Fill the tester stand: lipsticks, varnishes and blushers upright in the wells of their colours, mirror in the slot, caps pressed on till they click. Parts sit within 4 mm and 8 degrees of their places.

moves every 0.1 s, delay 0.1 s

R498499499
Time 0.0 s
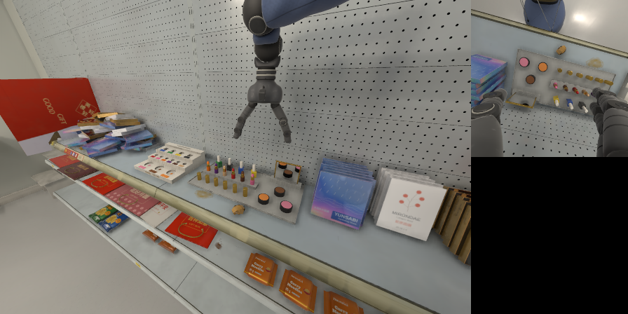C527 R523547384500600500405500531152t500408677i515590678m485590678e590451293 E518526

B500502500
B500506499
B500512498
B500519497
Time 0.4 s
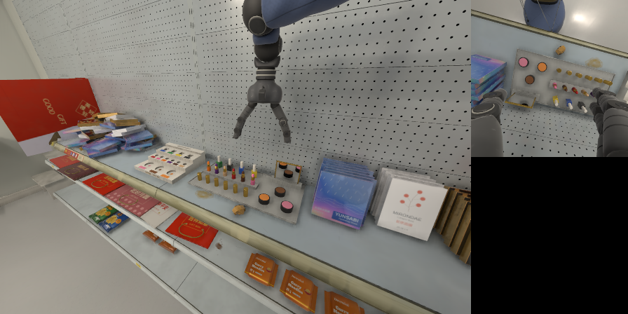C527 R523547384500600500405500531152t500408677i515590678m485590678e589451293 E518526

B500526496
B500531495
B501537494
B501543493
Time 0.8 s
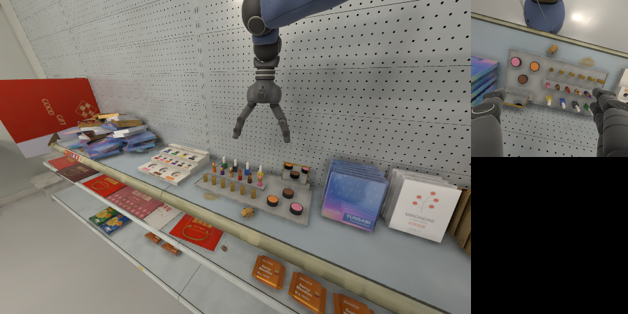C527 R523547385500600500405500531152t500408677i515590678m485590678e589451293 E518526

B501549493
B500553492
B500557491
B501561491
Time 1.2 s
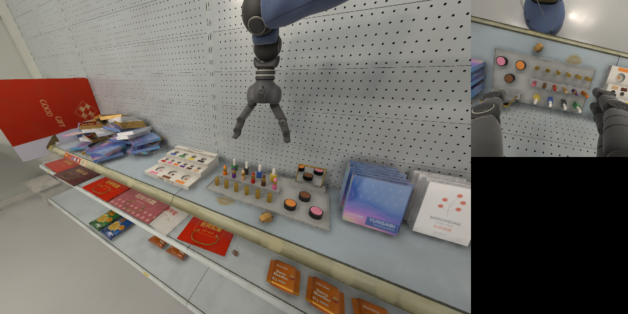C527 R523547384500600500405500531152t500408677i515590678m485590678e589451293 E518526

B501566490
B501568490
B501570489
B501573489
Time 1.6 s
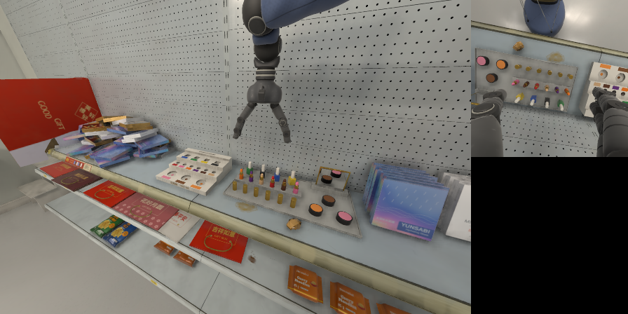C527 R523547384500600500405500531152t500408677i515590678m485590678e589451293 E518526

B501575489
B501574489
B502575488
B502575488
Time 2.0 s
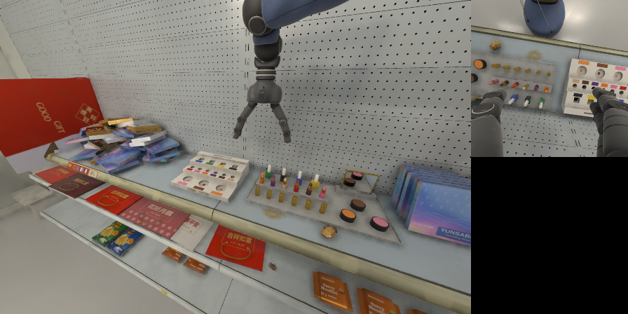C527 R523547384500600500405500531152t500408677i515590678m485590678e590451293 E518526

B501574489
R499499499 B501573489
B501571489
B501569489
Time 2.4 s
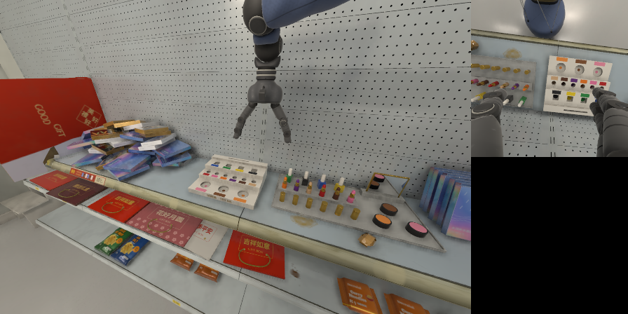C527 R523547384500600500405500531152t500408677i515590678m485590678e590451293 E518526

B501565490
B501562491
B501557492
B501553492
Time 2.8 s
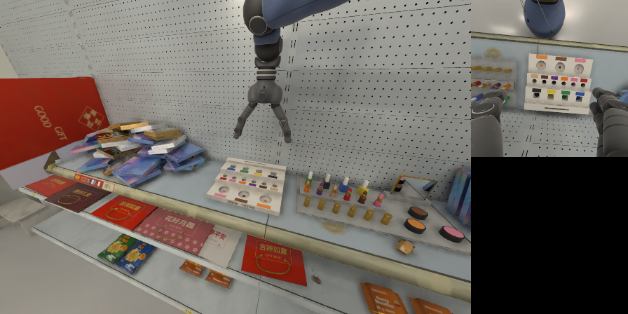C527 R524547384500600500405500531152t500408677i515590678m485590678e590451292 E518526

B500548492
B500543493
B501538494
B501532495
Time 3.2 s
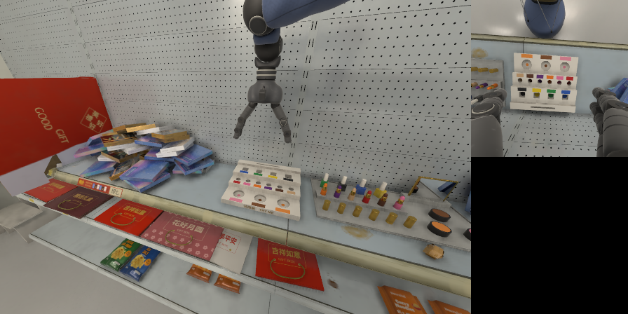C527 R524547384500600500405500531152t500408677i515590678m485590678e590451293 E518526

B500526496
B500519497
B500512498
B500506499
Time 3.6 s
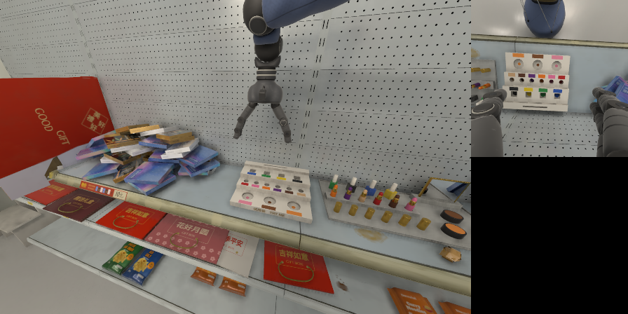C527 R524547384500600500405500531152t500408677i515590678m485590678e590451292 E518526

hold
hold
hold
hold
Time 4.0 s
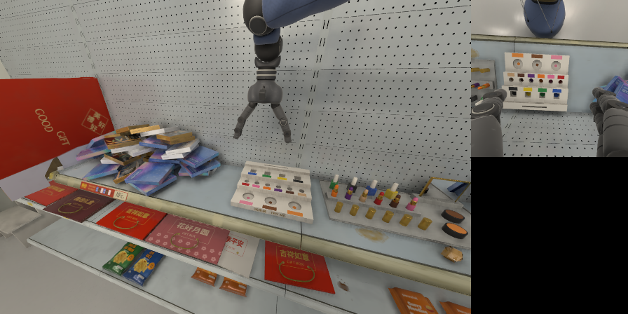C527 R524547384500600500405500531152t500408677i515590678m485590678e590451293 E518526

hold
E488501
E461502
E428503
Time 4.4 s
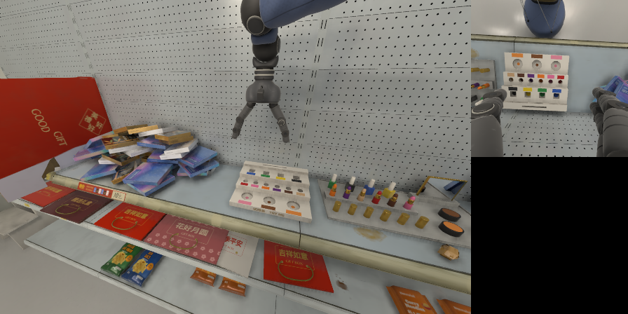C527 R516547385500600500403500526152t500408677i515590678m485590678e586451297 E515527

E400504
E389505
E397505
E423503
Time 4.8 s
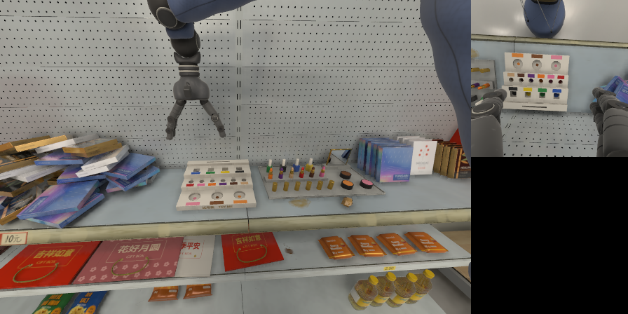C528 R448546377500600500401500483152t500408677i515590678m485590678e549451326 E491528

hold
hold
hold
hold
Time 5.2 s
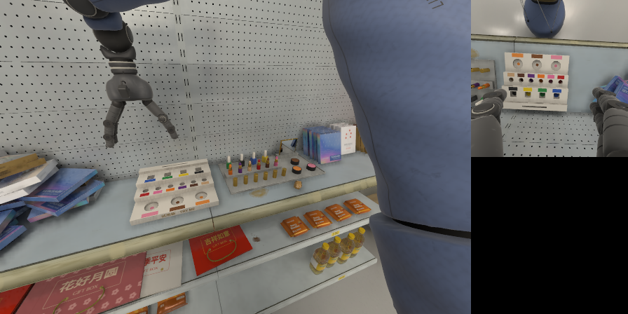C528 R425546367500600500405500469152t500408677i515590678m485590678e533451332 E482528

hold
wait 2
R501498500500497500500t500508500i500492500m500492500
R504496501500493500500t500512500i500488500m500488500
R509496504500490500500t500511500i500489500m500489500
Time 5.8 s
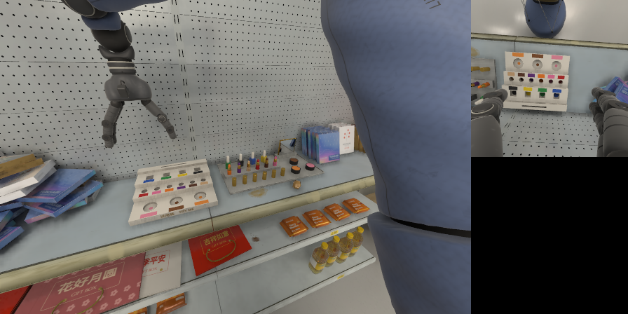C528 R426546368500600500407500464145t500415677i515583679m485583679e534450332 E482528

R514496506499488500500t500509499i500490499m500490499
R519497509499488500500t500507499i500489499m500489499
R522498510500488500500t500506500i500489500m500489500
R523498511500488500500t500506500i500488500m500488500e515496497
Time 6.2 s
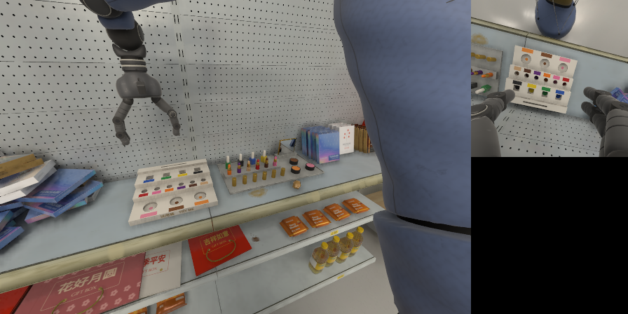C528 R434545372500600499415499448121t500426676i515569678m485569678e540449331 E482528

R525498512499488500500t500507500i500487500m500487500e515496496
R526499513499488500500t500508500i500488500m500488500
R528500514500488500500t500508500i500488500m500488500
R529501515500487499500t500508500i500488500m500488500
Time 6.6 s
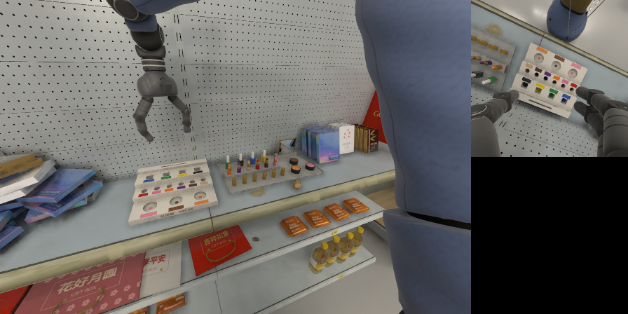C528 R445545378500600497425498433099t500434677i515555678m485555678e548447330 E482528

R530501515500487499500t500509500i500488500m500488500
R530502515500488500500t500510500i500488500m500488500
R530502515500488500500t500510500i500488500m500488500e520506509
R531503516499488500500t500510500i500488500m500488500e519507510
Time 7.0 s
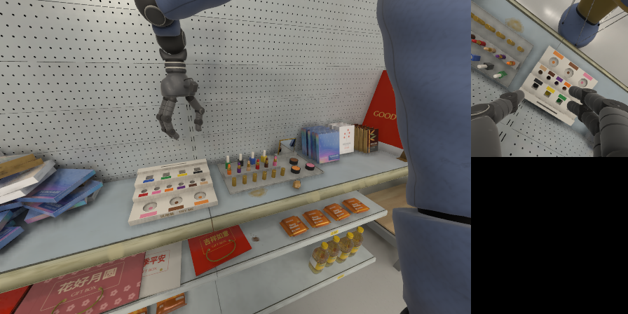C528 R458546385500600497439498421074t500445677i515541678m485541678e557447331 E482528

R530504516499488499500t500511500i500490500m500490500
R530505515500488499500t500512500i500495500m500495500
R530505514500488499500t500512500i500496500m500496500
R531506515500489500500t500512500i500498500m500498500e519509509
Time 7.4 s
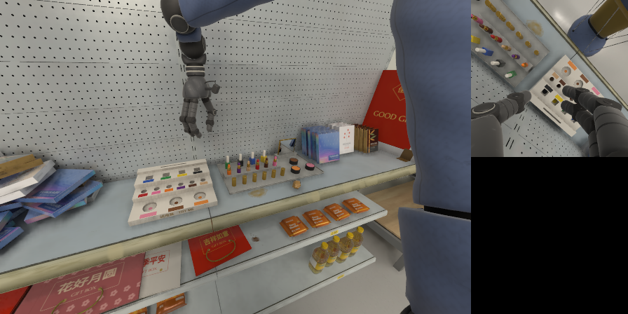C528 R471549392501600495455496411052t500458677i515533678m485533678e564448331 E482528

R530507515500488500500t500503499i500496499m500496499e520512512
R530509516500488500500t500510497i500490498m500490498
R529509515500488499500t500503500i500498500m500498500
R529509514500488499500t500511498i500494499m500494499
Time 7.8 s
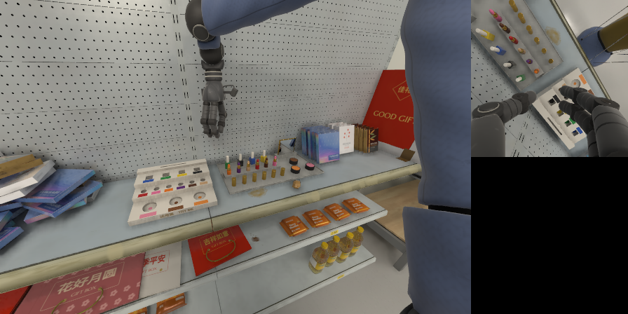C528 R484553400501600495471496404035t500468675i515526677m485526677e572451334 E482528

R528511513500488499500t500499501i500506501m500506501
R528513514500488500500t500498501i500505501m500505501e516512511
R528515514500488500500e518516514
R528517514500488499500t500498501
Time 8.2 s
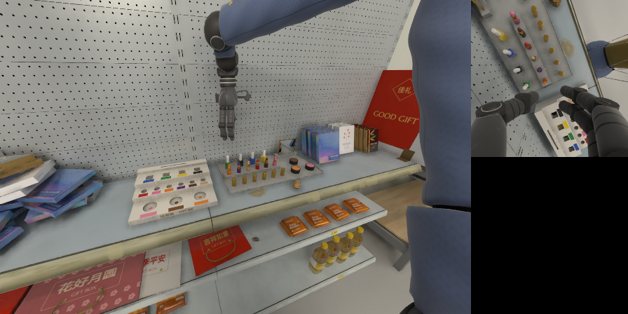C528 R497559406502600495489495401040t500468676i515530678m485530678e580455337 E482528

R526518513500488499500
R523520511500488500500e512512511
R521523510500489500500e517521518
R519525509500490500500e515522518
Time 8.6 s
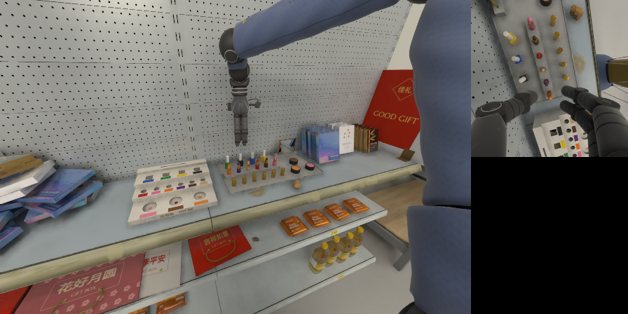C528 R508568412503600494507494400041t500467677i515531678m485531678e586461341 E482528

R515525508500490500500
R510524504500491500500
R506522502500493500500
R504519501500495500500e506516514
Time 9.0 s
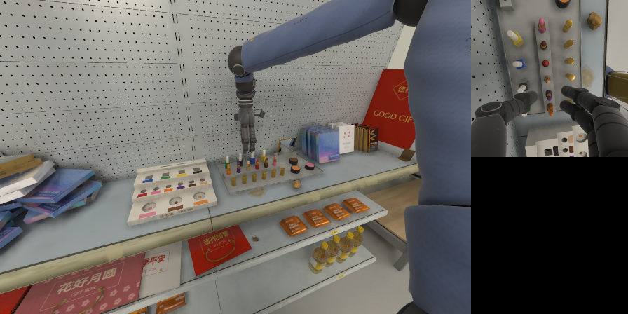C528 R513579415504600494519493402041t500467677i515531678m485531678e589466345 E482528

R502517500500496500500e509521516
R501513499500497500500e507517513
R500510499e503511509
R499505498
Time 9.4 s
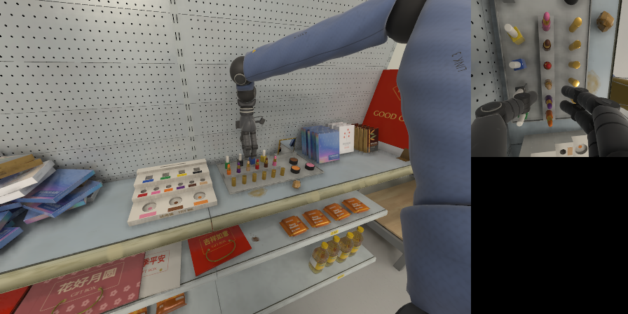C528 R513586415504600493524493403041t500467677i515531678m485531678e592472349 E482528

R499503498
hold
hold
hold
hold
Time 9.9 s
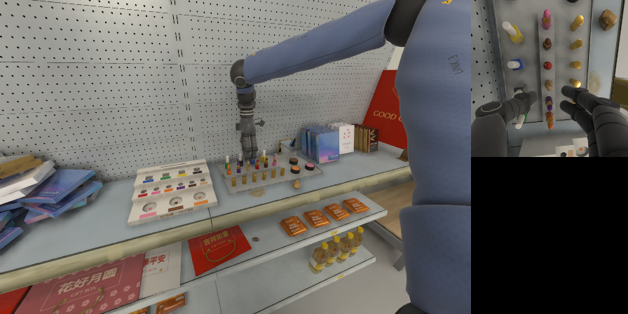C528 R513587415504600494524493403041t500467677i515531678m485531678e592473350 E482528

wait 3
R498498497
R498497497
hold
hold
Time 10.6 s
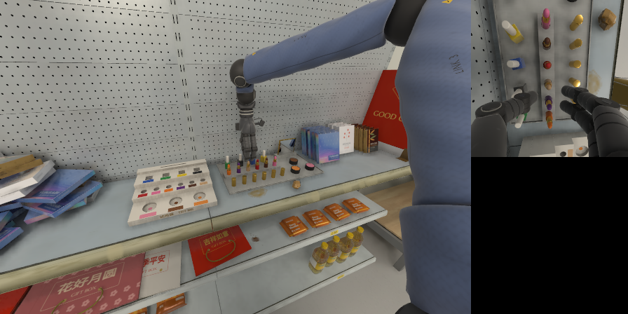C528 R513587415504600494524493403041t500467677i515531678m485531678e592473350 E482528

hold
R499507499501499500500t500505500i500495500m500495500
R499515499
R500519499t500505500i500495500m500495500
R499518499t500505500i500495500m500495500
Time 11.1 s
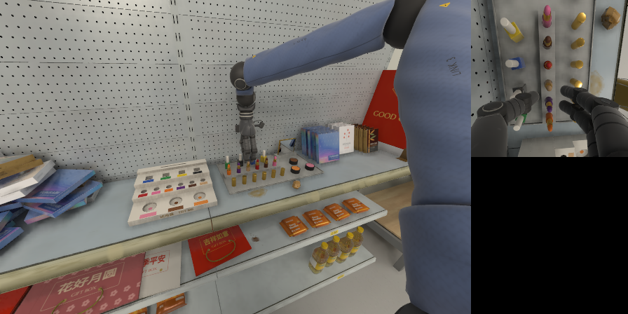C528 R513591415505600494524493403034t500471677i515527678m485527678e593476352 E482528

R499514498t500505500i500495500m500495500
R499511498t500505500i500495500m500495500
R500505498t500505500i500495500m500495500
R500502499t500505500i500495500m500495500
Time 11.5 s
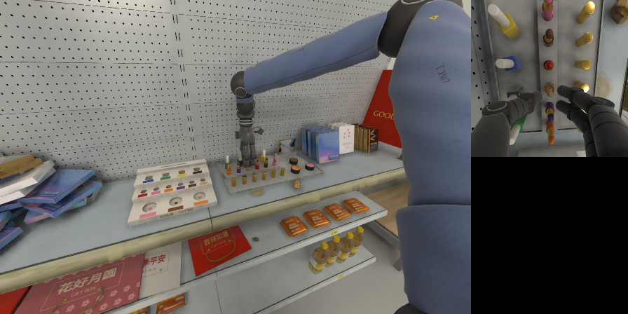C528 R513598415505600494525493403023t500477677i515522678m485522678e593478354 E482528

Rt500505500i500495500m500495500
Rt500505500i500495500m500495500
Rt500505500i500495500m500495500
Rt500501500i500499500m500499500
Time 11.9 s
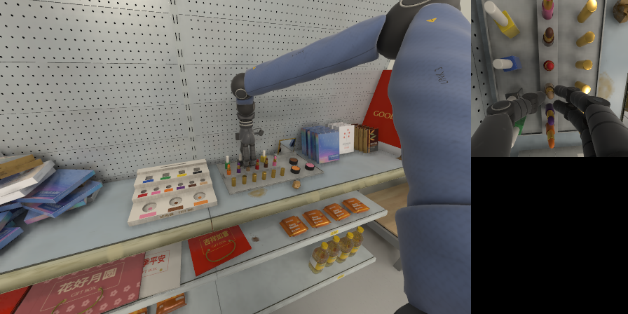C528 R513598415504600494525493403011t500483677i515516678m485516678e593479354 E482528

Rt500504499i500496499m500497499
Rt500508496i500493497m500494497
Rt500511495i500491496m500492496
Ri500491496m500493497
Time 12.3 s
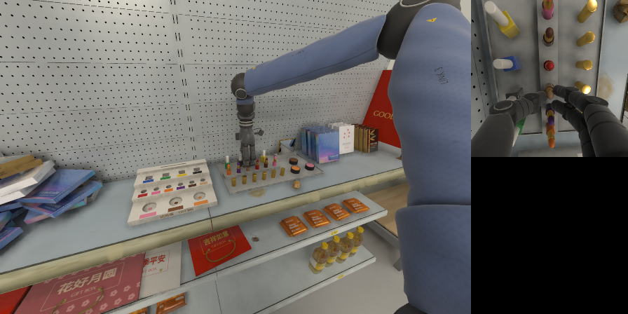C528 R513598415504600494525493403005t500486676i515515678m485512677e593479354 E482528

R499496499i500490497
R499493499t500508497i500489496m500498500
R499489498
R499486498
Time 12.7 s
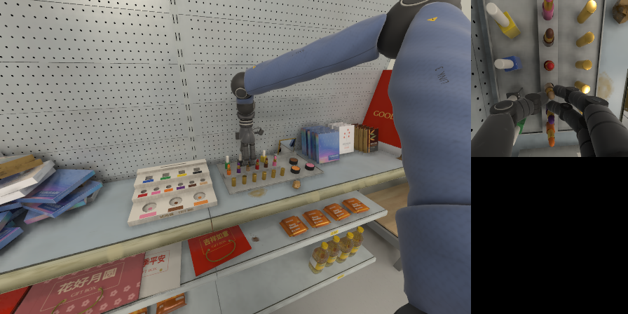C528 R513597415504600494525493403001t500487675i515515678m485506675e593478353 E482528

R499485499e495493496
R499487499500500499500
R499490498
R500493498
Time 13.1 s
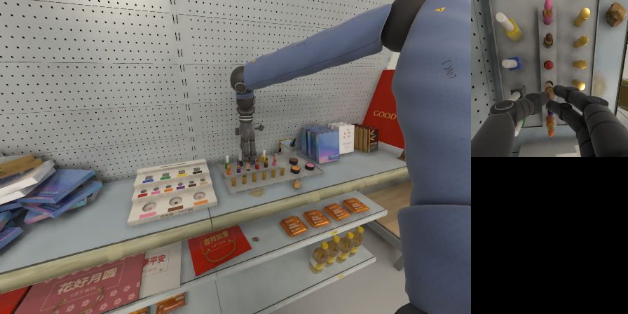C528 R513591415505600495524493403001t500487675i515515678m485506675e592474351 E482528

hold
hold
hold
R499492499
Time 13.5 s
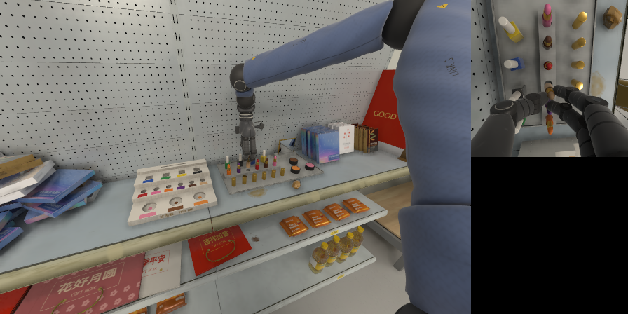C528 R513590415505600494524493403001t500487675i515515678m485506675e592474351 E482528

R498485498500499500500
R491475494500494500500
R483469489500488499500
R472470483500483499500
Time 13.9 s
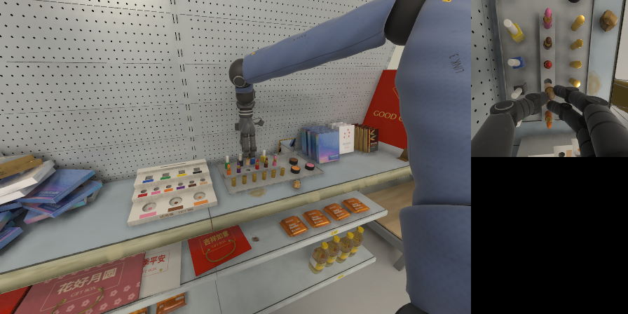C528 R511583413505600495530493405001t500487675i515515678m485506675e589469348 E482528

R462477478500481498500e469481492
R456485474499481498500e464483494
R453489472499481499500e464487496
R453495471499481499500e466491499
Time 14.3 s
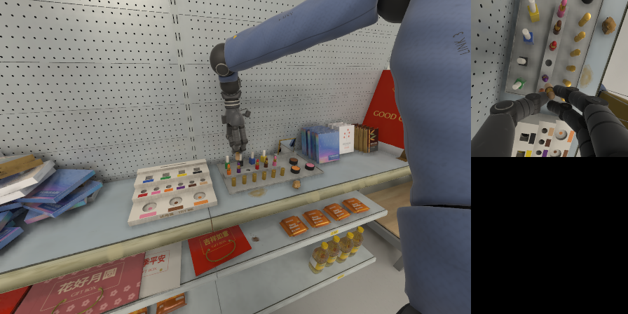C528 R495575405509600496555492417001t500487675i515515678m485506675e575461345 E482528

R453499471499481499500e465493500
R453503472499482499500e465496501
R454507473499482500500e465499501
R459513476500482500500
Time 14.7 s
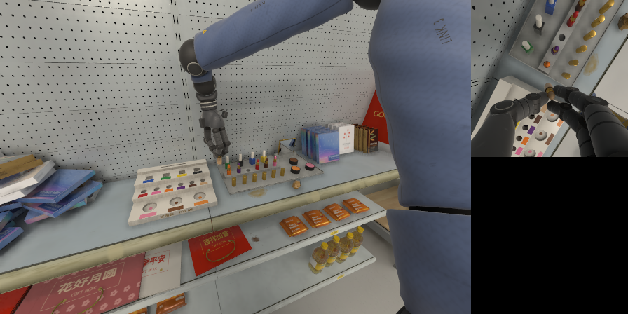C528 R476575393512599498575490435001t500487675i515515678m485506675e559458344 E482528

R468516480500483500500
R479519486499486500500
R487519491499490500500i500488495m500499500
R494515496500495500500
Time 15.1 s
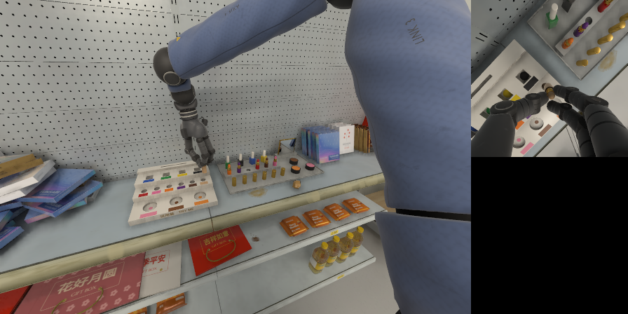C528 R464583386513599500588488454001t500487675i515515678m485506675e550460346 E482528

R498509498
hold
R500500498500500501500
hold
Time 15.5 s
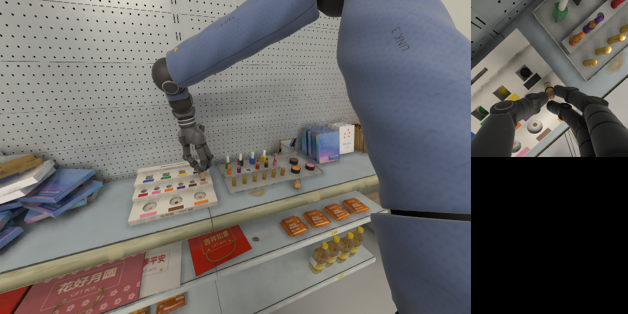C528 R463587385513599500589488456001t500487675i515515678m485505675e550461347 E482528

R499499499
hold
hold
hold
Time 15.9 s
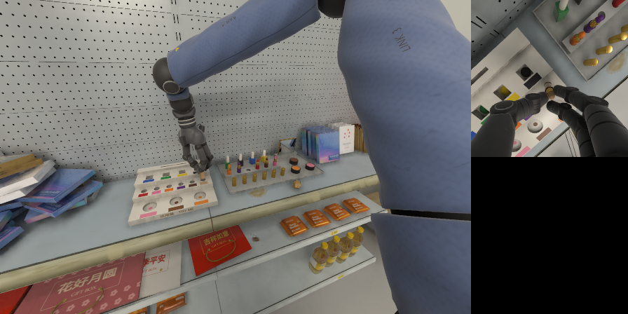C528 R463587385512599500589489456001t500487675i515515678m485505675e550461347 E482528

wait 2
R500500499t500507498i500487495
R500502499
R500504498
R500504498
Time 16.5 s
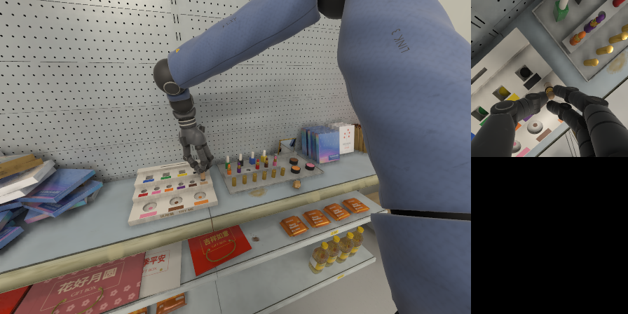C528 R463588385512599500589489456001t500487676i515515678m485505675e551462347 E482528

R500503499
R499503499
R499503498
R499504498
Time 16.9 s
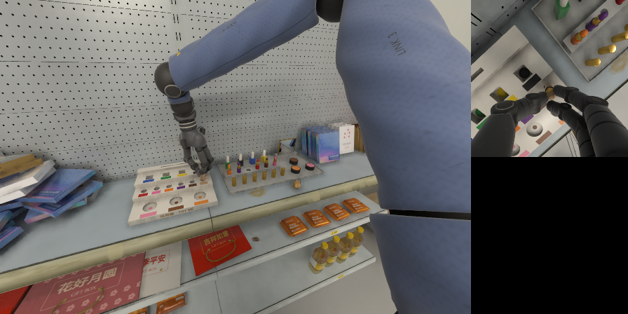C528 R463590385512599500589489456001t500487676i515515678m485505675e550463348 E482528

R500505499
R500498499
hold
hold
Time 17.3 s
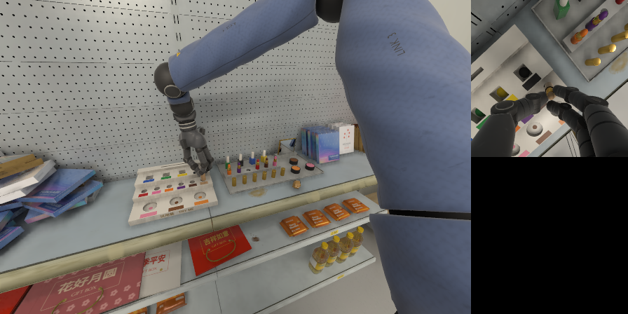C528 R463590385512599500589489456001t500487676i515515678m485505675e551463348 E482528

hold
hold
R499499499
hold
R499498499
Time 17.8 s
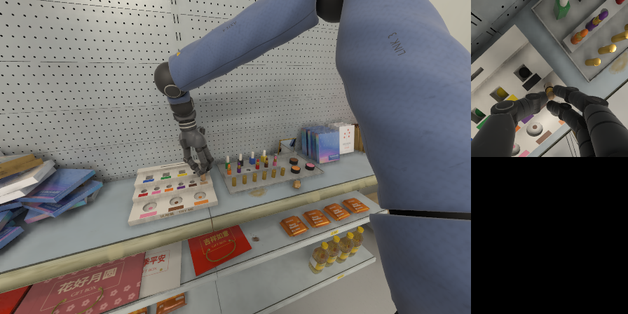C528 R463590385512599500589489456001t500487676i515515678m485505675e551463348 E482528

R499497499
R499496498
R500496498
hold
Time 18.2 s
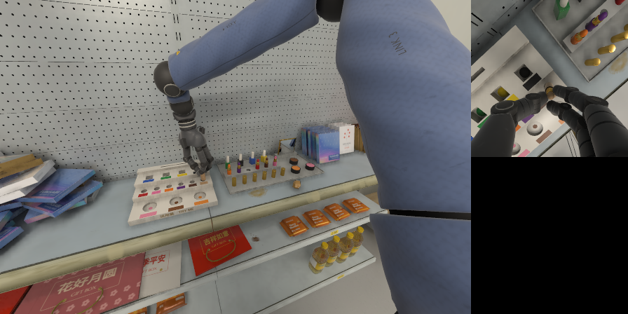C528 R463589385512599500589489456001t500487676i515515678m485505675e551462348 E482528

hold
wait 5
R499498499500500501500
R500498499499500504500
R500499499499500506500
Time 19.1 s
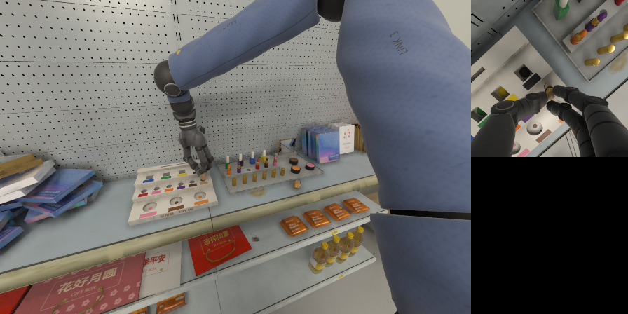C528 R463589385511599500589490456001t500487676i515515678m485505675e553463349 E482528

R501500499499500504500
R499502498
R498503498
R498504498
